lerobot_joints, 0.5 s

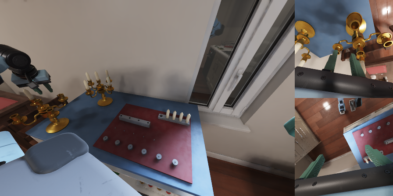R joints 139 34 -67 109 128 -116 89, 335 -147 480, 0 0 -100, 0 100 0, 110. L joints 82 115 -58 96 84 -79 47, 280 749 301, 16 37 -91, -88 48 4, 33. Torso joints 447. Base. Head 30 36. Camera 166 44 585, 70 40 -59, 50 -87 0
{"right_j1.pos": 139.4, "right_j2.pos": 34.0, "right_j3.pos": -66.8, "right_j4.pos": 108.7, "right_j5.pos": 127.6, "right_j6.pos": -115.5, "right_j7.pos": 88.6, "right_grip.pos": 100, "left_j1.pos": 82.3, "left_j2.pos": 114.8, "left_j3.pos": -57.5, "left_j4.pos": 96.0, "left_j5.pos": 83.6, "left_j6.pos": -78.9, "left_j7.pos": 47.4, "left_grip.pos": 30, "t1.pos": 446.7, "forward.pos": 0.0, "left.pos": 0.0, "turn_left.pos": 0.0, "pan.pos": 30.1, "tilt.pos": 36.4}

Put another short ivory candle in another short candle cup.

{"right_j1.pos": 139.4, "right_j2.pos": 34.0, "right_j3.pos": -66.8, "right_j4.pos": 108.7, "right_j5.pos": 127.6, "right_j6.pos": -115.5, "right_j7.pos": 88.6, "right_grip.pos": 100, "left_j1.pos": 81.1, "left_j2.pos": 105.5, "left_j3.pos": -53.5, "left_j4.pos": 105.9, "left_j5.pos": 82.7, "left_j6.pos": -83.9, "left_j7.pos": 48.9, "left_grip.pos": 30, "t1.pos": 446.5, "forward.pos": -0.2, "left.pos": 0.3, "turn_left.pos": 0.0, "pan.pos": 30.1, "tilt.pos": 36.4}
